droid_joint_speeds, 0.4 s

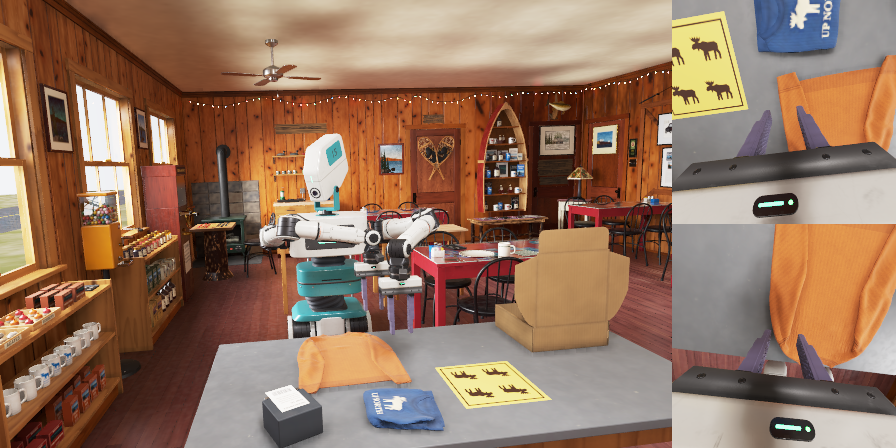R joints 105 -10 -99 87 -77 80 95, 353 128 148, 6 0 -100, -1 -100 0, 48. L joints 106 22 -115 65 -70 77 39, 593 167 147, 5 0 -100, 0 -100 0, 47. Torso joints 355. Base. Camera 1903 -193 672, -98 12 -13, 13 99 -4

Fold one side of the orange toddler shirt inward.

[-0.23, -0.10, -0.17, -0.20, -0.11, -0.15, -0.09, 0.67, -0.25, -0.01, 0.02, -0.13, 0.01, -0.16, -0.11, 0.63, 0.000, 0.001, 0.000, 0.000]
